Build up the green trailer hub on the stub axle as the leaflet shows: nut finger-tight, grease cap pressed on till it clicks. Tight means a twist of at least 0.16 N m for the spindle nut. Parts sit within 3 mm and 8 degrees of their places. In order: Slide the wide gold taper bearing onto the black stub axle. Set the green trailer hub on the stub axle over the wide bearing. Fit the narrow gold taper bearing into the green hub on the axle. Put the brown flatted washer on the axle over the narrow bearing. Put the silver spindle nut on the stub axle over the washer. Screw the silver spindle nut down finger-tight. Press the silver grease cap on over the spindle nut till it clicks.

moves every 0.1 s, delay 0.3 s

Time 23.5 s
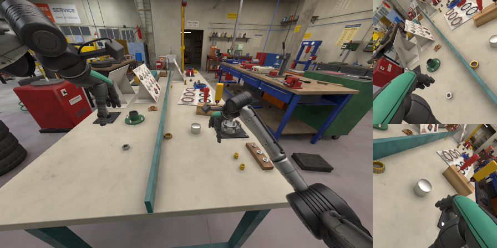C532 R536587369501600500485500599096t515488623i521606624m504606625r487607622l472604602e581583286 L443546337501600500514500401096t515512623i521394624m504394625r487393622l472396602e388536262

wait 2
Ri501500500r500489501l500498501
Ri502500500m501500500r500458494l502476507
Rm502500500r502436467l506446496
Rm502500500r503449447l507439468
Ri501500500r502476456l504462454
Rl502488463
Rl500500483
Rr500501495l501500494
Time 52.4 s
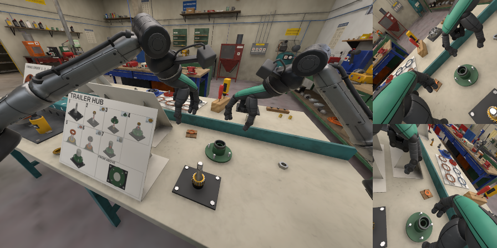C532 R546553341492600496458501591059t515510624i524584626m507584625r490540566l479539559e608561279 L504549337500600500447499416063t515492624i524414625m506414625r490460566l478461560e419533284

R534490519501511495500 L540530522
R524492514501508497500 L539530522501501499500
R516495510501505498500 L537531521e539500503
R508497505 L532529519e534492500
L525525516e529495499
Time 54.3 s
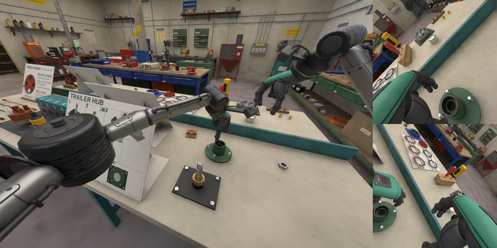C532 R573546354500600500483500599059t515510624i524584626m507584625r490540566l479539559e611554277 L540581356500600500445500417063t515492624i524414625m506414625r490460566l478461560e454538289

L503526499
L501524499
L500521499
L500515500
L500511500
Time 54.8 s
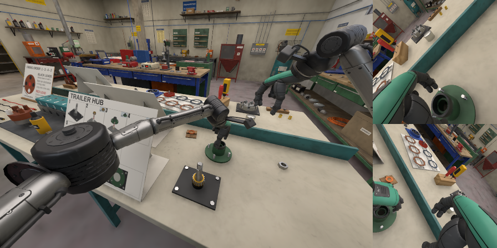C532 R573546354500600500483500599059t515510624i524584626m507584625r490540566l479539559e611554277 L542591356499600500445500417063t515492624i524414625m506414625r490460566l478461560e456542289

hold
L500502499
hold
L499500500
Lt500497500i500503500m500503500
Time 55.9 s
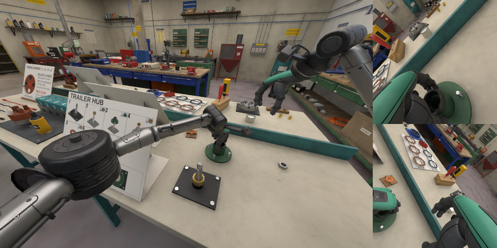C532 R573546354500600500483500599059t515510624i524584626m507584625r490540566l479539559e611554277 L542597355500600500445500417055t515489624i524419625m506419625r490460566l478461560e456546289

Lt502473496i499510499m500511497r500500497l501500498
Lt503458488i498518496m499519494l501500497
Lt504456486i498521495m499521493r500500497
L500498500t504456486i498523495m499523493r500500497l501500497
L500489500i498523495r500500497e500492501
L500479499t503456485r500500497l500500498e497487501
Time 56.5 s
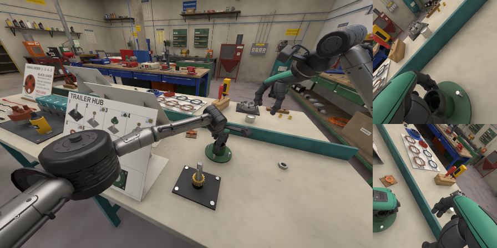C532 R573546354500600500483500599059t515510624i524584626m507584625r490540566l479539559e611554277 L542597355500600500445500417050t516486624i524421625m506421625r490460564l479460558e456546289

L496465493500504499500r500500497l500500498e488483503
L490456484500509499500
L483449475500514500500r500499497l500499498e466479501
L480450470500515500500e463479499
L478451468500513500500e462480497
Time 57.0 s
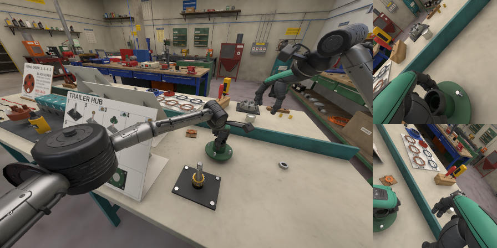C532 R573546353500600500483500599059t515510624i524584626m507584625r490540566l479539559e611554277 L540589353500600499442499419049t516486624i524422625m506421625r490460560l479460554e451541289

L477456467500511500500r500499499l500499498e465483496
L476458466499509500500e466486494
L473463464499509500500e463488491
L470471460499511500500r499499499e460494489
L469479458499514500500e459499487
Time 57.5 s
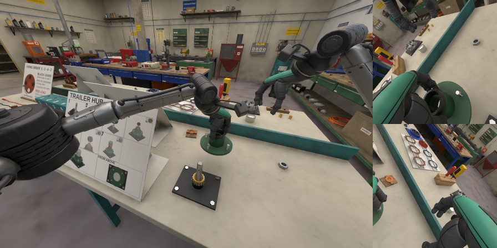C532 R573546354500600500483500599059t515510624i524584626m507584625r490540566l479539559e611554277 L531570341500600501427500432049t515486624i524422625m506421626r490459557l478459552e436534289

L471490461499515500500e466505488
L476499468499513500500e470508488
L485506479499509500500e481509492
L492508489499505500500e489507495
L498504495e495504498
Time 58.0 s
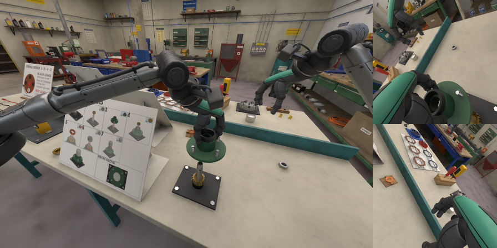C532 R573546354500600500483500599059t515510624i524584626m507584625r490540566l479539559e611554277 L517559322500600500414500448049t515486624i524422625m506421626r490458556l478459551e417532284

Le500500500
hold
L500495499
hold
hold
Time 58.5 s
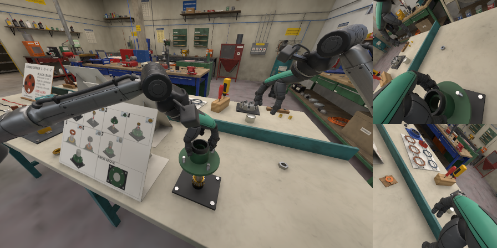C532 R573546354500600500483500599059t515510624i524584626m507584625r490540566l479539559e611554277 L512564316500600500410500456049t515486624i524422625m506421626r490458556l478459551e411536281

hold
hold
hold
L503501497501501500500
L505506496
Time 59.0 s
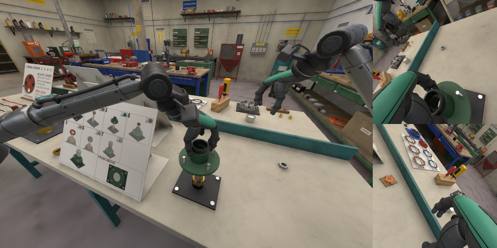C532 R573546354500600500483500599059t515510624i524584626m507584625r490540566l479539559e611554277 L512564316500600499410500456049t515486624i524422625m506421626r490458556l478459551e411536281

L504508496
L502506498
L500507499
L500510499
L499514499
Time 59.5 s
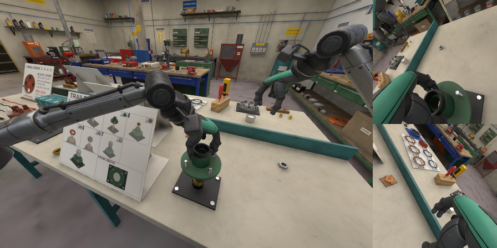C532 R573546354500600500483500599059t515510624i524584626m507584625r490540566l479539559e611554277 L514567315500600500410500457049t515486624i524422625m506421626r490458556l478459551e412537282

L499517499
L500517499e498506499
L500514499e498504499
L500511498e499504499
L500511498501501500500e499506499
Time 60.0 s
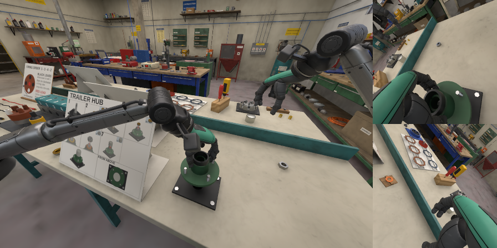C532 R573546354500600500483500599059t515510624i524584626m507584625r490540566l479539559e611554277 L514576316500600500410500457049t515486624i524422625m506421626r490458556l478459551e411541281

L500514498e499507499
L499516499e499507499
L500512500e499506499
L500508499e500504500
L500502499e500501500
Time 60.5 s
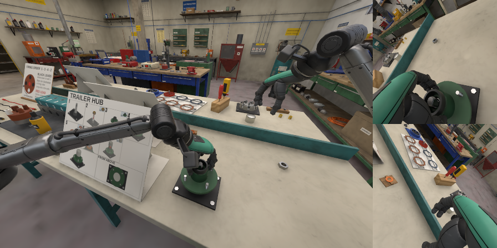C532 R573546354500600500483500599059t515510624i524584626m507584625r490540566l479539559e611554277 L514585315500600501409500458049t515486624i524422625m506421626r490458556l478459551e410545281

Le500499500
hold
hold
hold
Rt500498500i499503500m499495498
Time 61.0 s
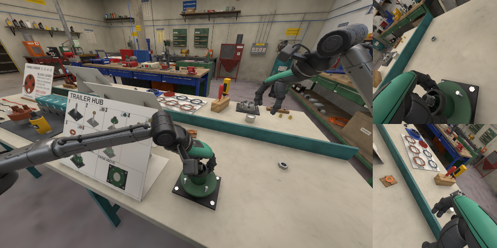C532 R573546354500600500483500599059t515510624i524584626m507584625r490540566l479539559e611554277 L514589316500600501409500457049t515486624i524422625m506421625r490458556l478459551e410547280

Rt500491501i496510501m498481489
Rt500483500i494517499m499463469
Rt501481499i494517498m500467460
Rt500487498i495511498m501481463
Rm501495479
Rm501499491
Rt500499500m501500497
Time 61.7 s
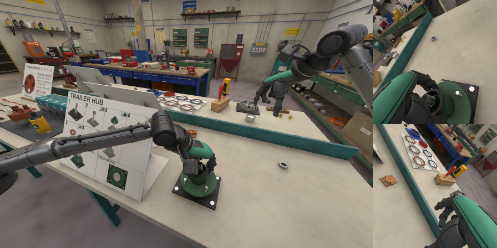C532 R573546354500600500483500599066t515494625i518601625m505548597r490540566l479539559e611554277 L514589316500600501409500457049t515486624i524422625m506421625r490458556l478459551e410547280

R498500500500501500500t500503501i499497501 L500502499t501466491i498518496m500518495r500499500
R492504504500502500500t500509501i499492501m500500499 L500501500t500488499i499506500m500506499r500499500
R484510510500504500500t500513501i500488501 Lt500501500i500499500m500499500r500501500
R474517518500508500500t500512500i500489498 L499500500499500500500i500499500m500499500r500501500
R467522523500511500500t500509497i500490492 L499499500t501501500i500498500m500498500
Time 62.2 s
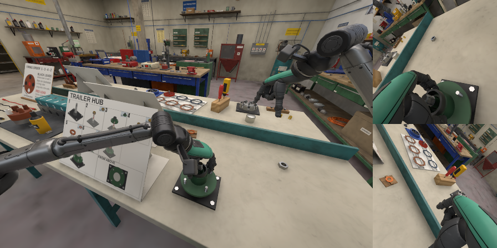C532 R573546354500600500484500599070t515488623i515603625m507543575r490540566l479539559e611554277 L514589316500600501410501457049t515486624i524422625m506421625r490458556l478459551e410547280

R461526527500514500500t500510491i500489485 Lt500501500i500498500m500498500
R458527529500515500500t501512483i501490484 L500498500t500505500i500495500m500495500r500500501l500501501
R456527528500512499500t501509485i501497492 Lt500507500i500492500m500492500r500502503
R454526526500508499500t500504492i501498496 L500497499t500504500i500494500m500495500r500501506l500501504
R454526525501506500500t499500500i500499500 L500491499t500501500i500499500m501499500
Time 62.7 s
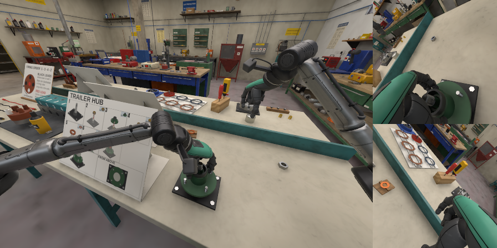C532 R560555363500600500499500600042t515507622i515583618m506543574r490540566l479539559e602557286 L514589316500600500410500457055t515489625i524419626m506418626r490458556l478459551e410547280

R453526525501505500500t500503501i501495498m500500498r500500499l500500499 L500481499t500498500i500502500m501502500r500500503l501501506
R454527525501505500500t500501499i500499500m500500499r500500501l500500501 L500468500r500500502
R454527525501505500500t500505497i500497498m500500499r500500499l500500499 L499457499500499500500r500500502l501501504
R455529525501505500500t500499498i499502500m500500501r500500501l500500501 L490451495500494500500r500500502e494474497
R457530524501504500500i500502500 L480452489499489500500r500500502
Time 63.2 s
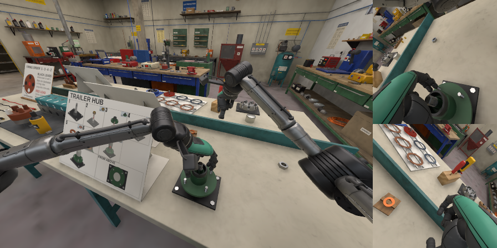C532 R537569377500600499514501599030t516515609i516577608m506543574r490540566l479539559e583561297 L514585315500600500410500457065t515493625i524413626m506413626r490459562l478460555e410545281

R463529521501504500500 L469456486500485500500r500500502
R470527516501504500500 L463461484500483500500
R481523511 L459465484500481500500
R490518506 L458467485499480500500
R497510502 L456469488499480501500e473484472
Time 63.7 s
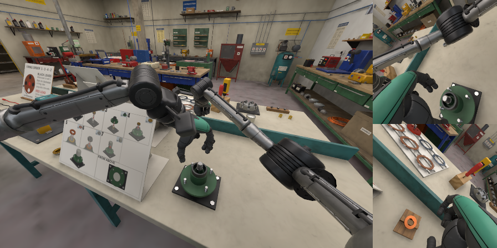C532 R515583389500600499522501598029t516516607i516577608m506543574r490540566l478539560e562561302 L506562312500600500416500446064t515492625i524414626m507414626r490460565l479461559e405534278

L455470490499480501500e475483470
R500500500 L452470493500480500500
L450472495500481500500
L448475498499481500500
L447478501499481501500
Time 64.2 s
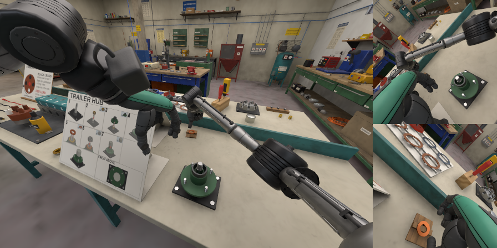C532 R510591392500600500524500597030t516516607i516578608m506543574r490540566l478539560e555561303 L484546306500600500439500421063t515492625i524414626m507414626r490460566l479461559e391526264

L446481503499481501500
L445484505500481500500
L444487506500481500500
L444489506500481501500
L451489504499483501500
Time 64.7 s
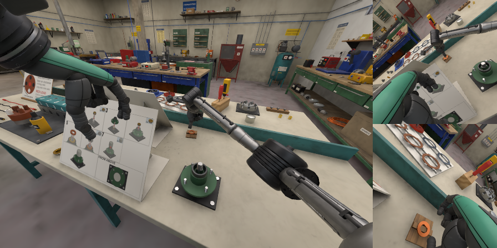C532 R510591392500600500524500597030t516516607i516578608m506543574r490540566l478539560e555562303 L458534305500600500468500405063t515492625i524414626m507414626r490460566l479461559e381525249

L460490501499485501500e495499484
L472491500500489501500
L481493499500492500500
L491496499
L497499500
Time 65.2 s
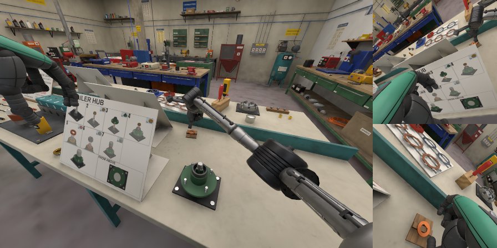C532 R510591392500600500524500597030t516516607i516578608m506543574r490540566l478539560e555562303 L433528308501600499499499400063t515492625i524414626m507414626r490460566l479461559e377526238

hold
hold
hold
hold
hold
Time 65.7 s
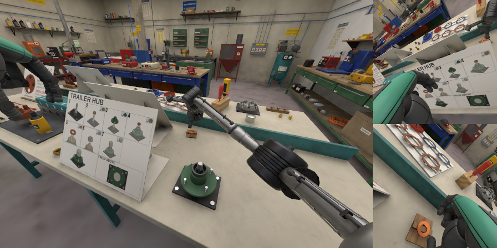C532 R510591392500600500524500597030t516516607i516578608m506543574r490540566l478539560e555562303 L428526308501600499506499400063t515492625i524414626m507414626r490460566l479461559e376526236

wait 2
R502507502
R503515505
R502523504e501505499
R500526502e501507498
R501526500
R500522499 L501499500
R500516499
